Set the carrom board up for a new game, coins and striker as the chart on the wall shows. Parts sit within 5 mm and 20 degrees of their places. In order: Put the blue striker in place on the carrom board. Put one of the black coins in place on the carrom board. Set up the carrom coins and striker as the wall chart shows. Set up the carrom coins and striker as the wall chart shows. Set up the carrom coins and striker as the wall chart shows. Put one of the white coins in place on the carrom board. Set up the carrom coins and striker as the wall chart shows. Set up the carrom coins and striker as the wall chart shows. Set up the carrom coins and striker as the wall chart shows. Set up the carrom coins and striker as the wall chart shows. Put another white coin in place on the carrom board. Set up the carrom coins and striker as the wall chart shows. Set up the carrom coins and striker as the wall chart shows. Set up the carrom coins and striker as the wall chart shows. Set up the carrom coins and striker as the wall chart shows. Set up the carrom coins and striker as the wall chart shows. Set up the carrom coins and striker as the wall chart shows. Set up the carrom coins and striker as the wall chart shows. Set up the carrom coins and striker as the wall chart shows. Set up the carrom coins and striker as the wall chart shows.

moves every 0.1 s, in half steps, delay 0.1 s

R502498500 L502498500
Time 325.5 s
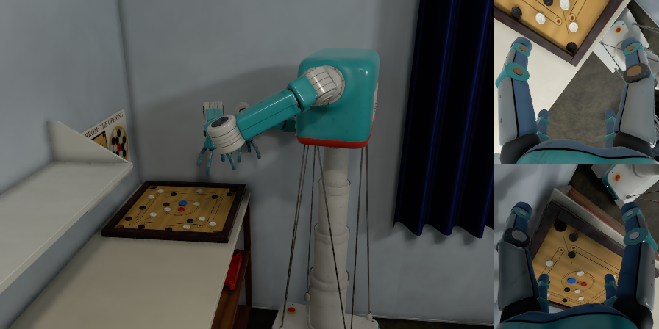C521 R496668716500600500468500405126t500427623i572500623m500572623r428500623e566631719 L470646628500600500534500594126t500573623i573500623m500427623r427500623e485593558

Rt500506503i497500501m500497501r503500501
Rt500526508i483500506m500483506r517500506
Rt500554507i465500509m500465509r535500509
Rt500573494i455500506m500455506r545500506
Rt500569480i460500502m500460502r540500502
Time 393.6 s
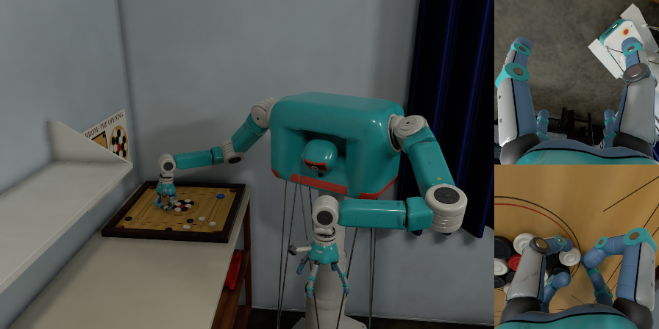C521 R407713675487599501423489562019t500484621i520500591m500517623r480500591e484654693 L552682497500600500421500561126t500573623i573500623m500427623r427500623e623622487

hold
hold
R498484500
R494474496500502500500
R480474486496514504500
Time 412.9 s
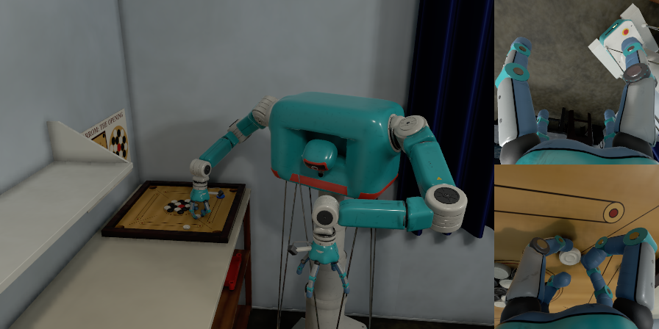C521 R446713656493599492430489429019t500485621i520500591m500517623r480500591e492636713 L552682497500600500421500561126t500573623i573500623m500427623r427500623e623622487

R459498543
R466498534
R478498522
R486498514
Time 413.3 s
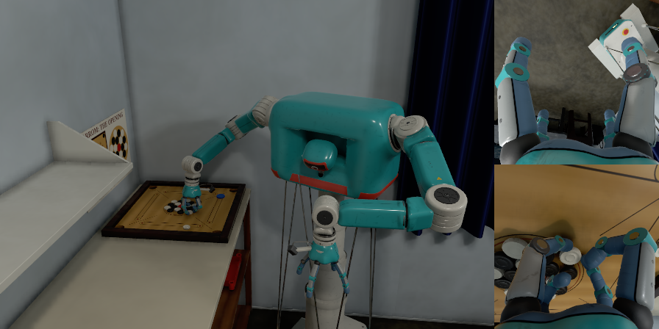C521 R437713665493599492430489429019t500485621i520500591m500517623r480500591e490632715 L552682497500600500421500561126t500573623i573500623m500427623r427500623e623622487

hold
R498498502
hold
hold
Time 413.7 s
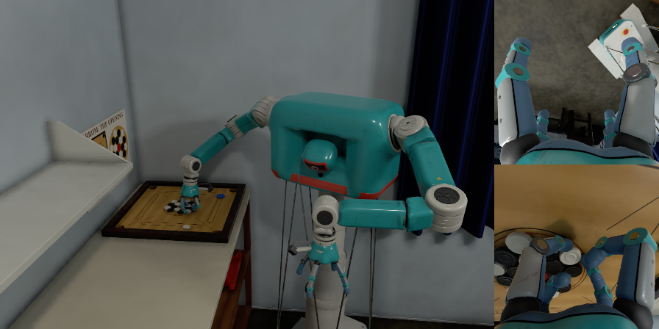C521 R436713666493599492430489429019t500485621i520500591m500517623r480500591e489632715 L552682497500600500421500561126t500573623i573500623m500427623r427500623e623622487

R502486500
R504474494
R504474476500502500500
R501480454500504500500
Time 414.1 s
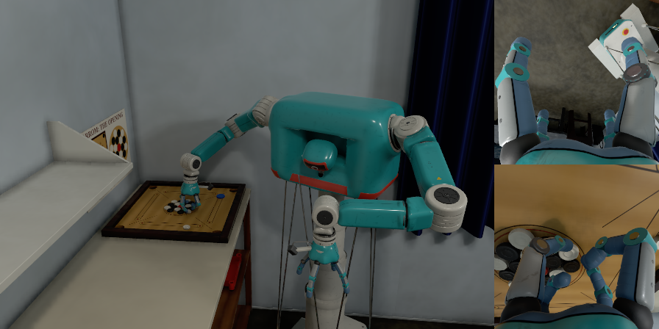C521 R437709664492599492430489429019t500485621i520500591m500517623r480500591e489630715 L552682497500600500421500561126t500573623i573500623m500427623r427500623e623622487

R499488432500506500500e478530470
R499494416500506500500
R499498412498506500500
R499498414496506498500
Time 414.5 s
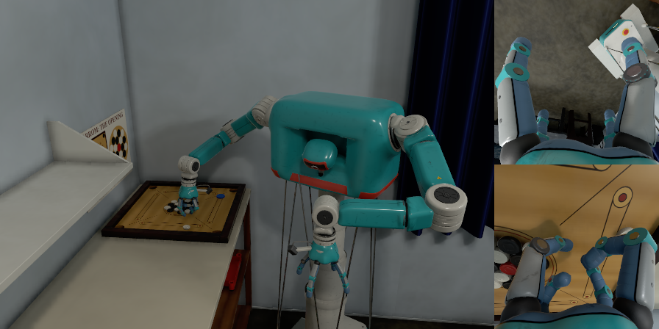C521 R436708649492599492427489432019t500485621i520500591m500517623r480500591e484635709 L552682497500600500421500561126t500573623i573500623m500427623r427500623e623622487

R499498428492506492500
R499498444488504488500
R500498470490502490500
hold
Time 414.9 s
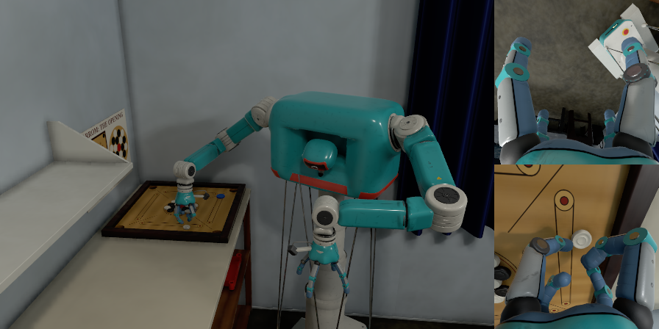C521 R436708635498599486424489436019t500485621i520500591m500517623r480500591e478642700 L552683497500600500421500561126t500573623i573500623m500427623r427500623e623622487

R500496500
hold
R502498498
R516506484496500496500
R528512472492500492500
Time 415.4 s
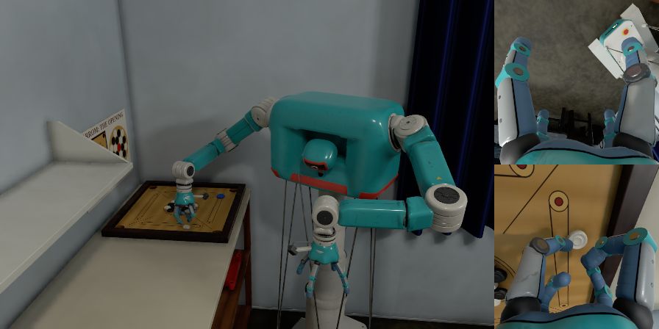C521 R436708634499599485424489436019t500485621i520500591m500517623r480500591e478643699 L552682497500600500421500561126t500573623i573500623m500427623r427500623e623622487

R522520478492500494500
R508522492
R494514506502500502500
R484502518504502504500
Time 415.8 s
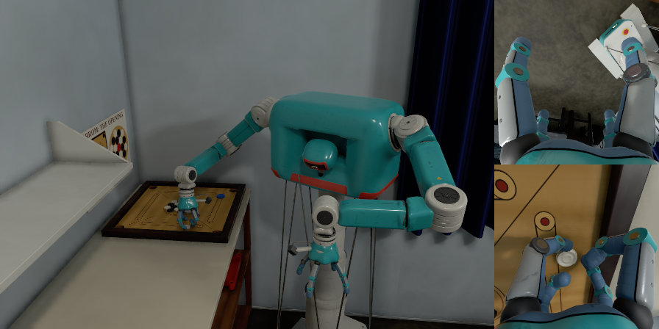C521 R440712630502598481424489436019t500485621i520500591m500517623r480500591e480646698 L552683497500600500421500561126t500573623i573500623m500427623r427500623e623622487

R476498528508504508500
R469498538510508510500
R459498553512512510500
R449496565514518512500
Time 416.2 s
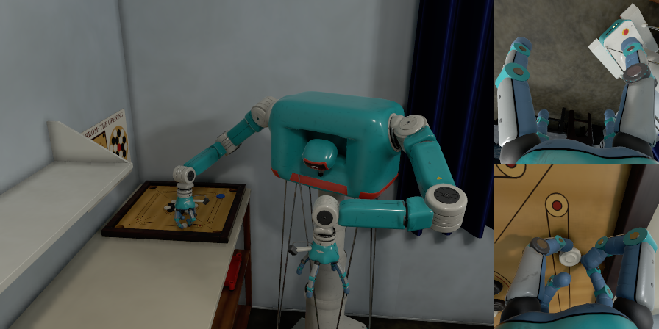C521 R435713635497599486422489438019t500485621i520500591m500517623r480500591e479645699 L552682497500600500421500561126t500573623i573500623m500427623r427500623e623622487

R447496571510526508500
R451498571504534502500
R463498563502538500500
R475498548500540500500
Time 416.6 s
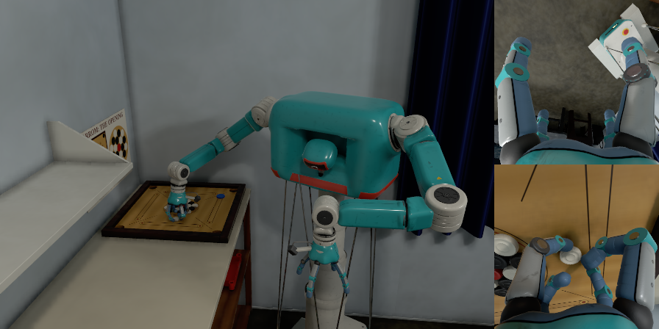C521 R423713652491599495411489456019t500485621i520500591m500517623r480500591e479641702 L552682497500600500421500561126t500573623i573500623m500427623r427500623e623622487

R482498536500542500500
R488498528500542500500
R490498524500542502500
R492498520500542502500
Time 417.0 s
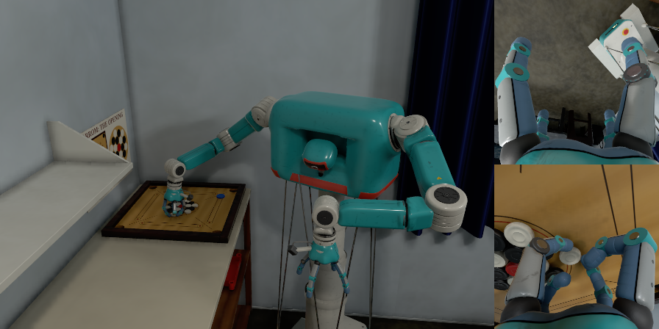C521 R419713659490599498402490482019t500485621i520500591m500517623r480500591e481642702 L552683497500600500421500561126t500573623i573500623m500427623r427500623e623622487

R496498516500538500500
R498498512500532500500
R498498508500520500500
hold
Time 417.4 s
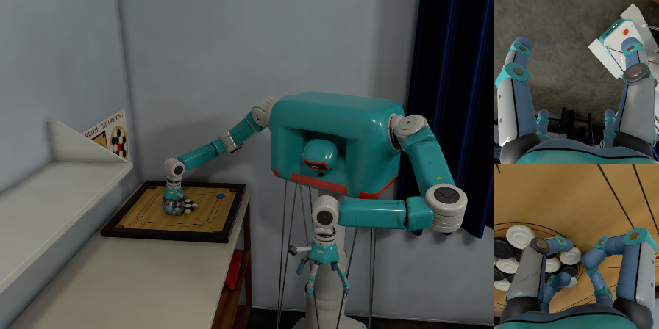C521 R418713662489599501401489512019t500485621i520500591m500517623r480500591e482645701 L552683497500600500421500561126t500573623i573500623m500427623r427500623e623622487

hold
hold
R502486498
R504472494
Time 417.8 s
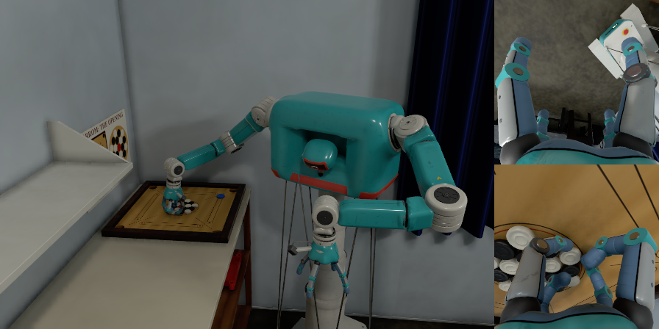C521 R418713663489599501401489513019t500485621i520500591m500517623r480500591e482645701 L552682497500600500421500561126t500573623i573500623m500427623r427500623e623622487

R516462482500500506500
R534456468502500516500
R553446455502500536500
R567436445501498552500
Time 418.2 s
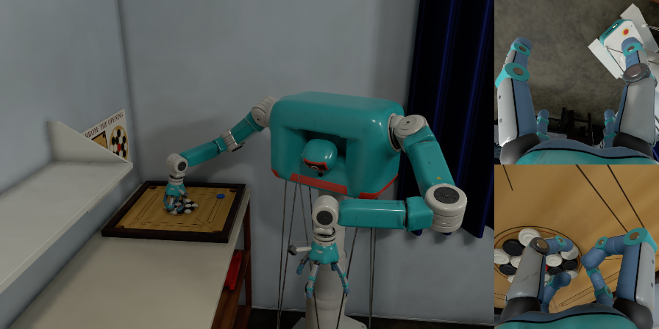C521 R421706659484599502402483513019t500485621i520500591m500517623r480500591e485643704 L552683497500600500421500561126t500573623i573500623m500427623r427500623e623622487

R569428439497498546500
R565426439492500528500
R551438449492500512500
R539454461494498504500
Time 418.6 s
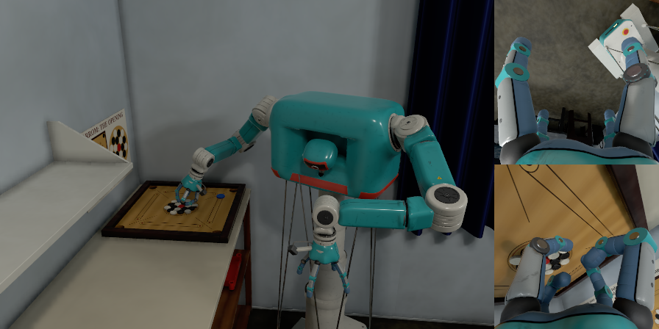C521 R435691646454589500412455513019t500485621i520500591m500517623r480500591e496646708 L553682497500600500421500561126t500573623i573500623m500427623r427500623e623622487

R522474480
R508490494
hold
hold
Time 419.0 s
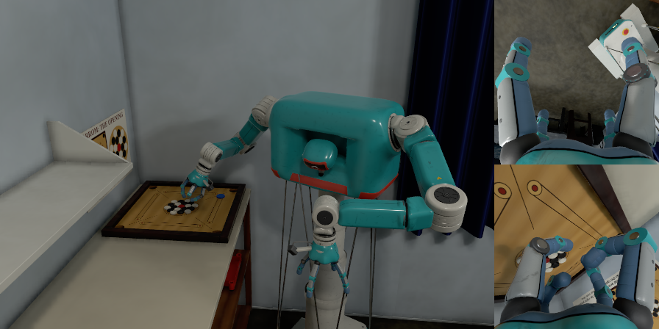C521 R440685641453588497413453514019t500485621i520500591m500517623r480500591e496647707 L552682497500600500421500561126t500573623i573500623m500427623r427500623e623622487

Rt500498501i501500503m500502501r499500503
Rt500484506i508500518m500515505r492500518
Rt500463507i528500531m500536505r472500531
Rt500453502i542500528m500548500r458500528
Rt500460496i544500513m500541495r456500513
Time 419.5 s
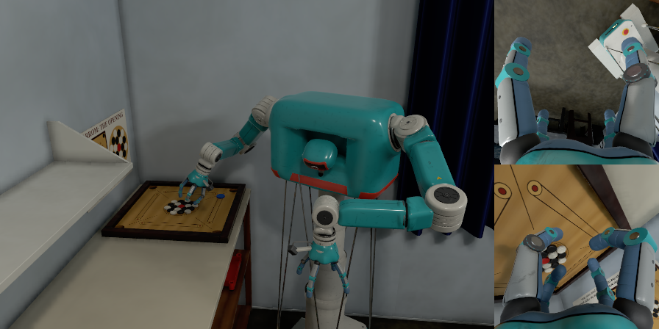C521 R440685641453588497412454514084t500451629i544500622m500548629r456500622e496647707 L552682497500600500421500561126t500573623i573500623m500427623r427500623e623622487

Ri528500502r472500502
Ri513500498r487500498
hold
hold
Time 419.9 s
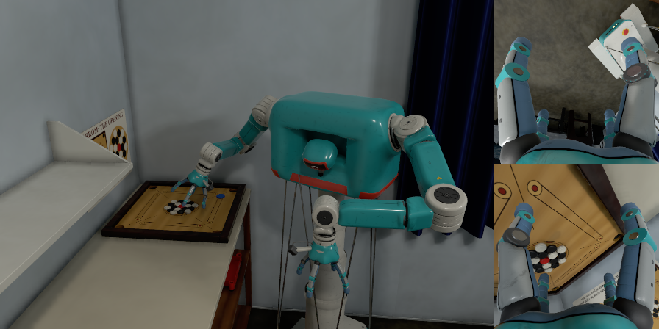C521 R440685641453588497412454514126t500428624i572500623m500572624r428500623e496647707 L552682497500600500421500561126t500573623i573500623m500427623r427500623e623622487

hold
hold
hold
hold
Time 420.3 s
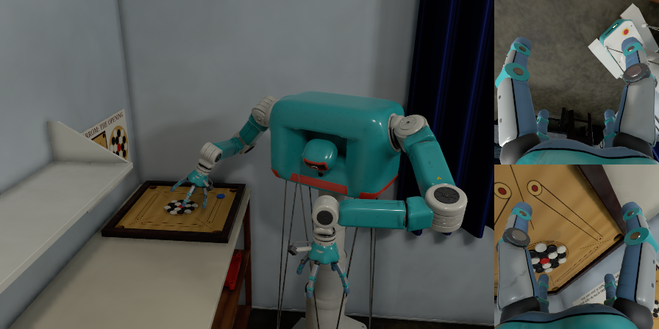C521 R440685641453588497412454514126t500428623i573500623m500572623r427500623e496647707 L552682497500600500421500561126t500573623i573500623m500427623r427500623e623622487

hold
hold
hold
hold
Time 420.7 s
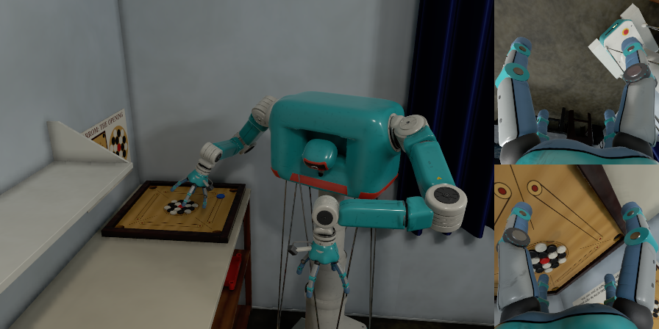C521 R440685641453588497412454514126t500428623i573500623m500572623r427500623e496647707 L552682497500600500421500561126t500573623i573500623m500427623r427500623e623622487

hold
hold
hold
hold
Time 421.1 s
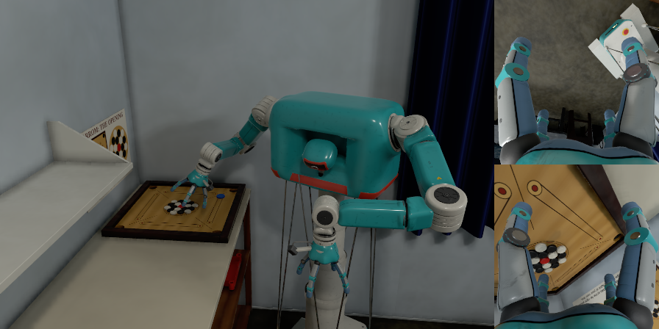C521 R440685641453588497412454514126t500428623i573500623m500572623r427500623e496647707 L552682497500600500421500561126t500573623i573500623m500427623r427500623e623622487

done
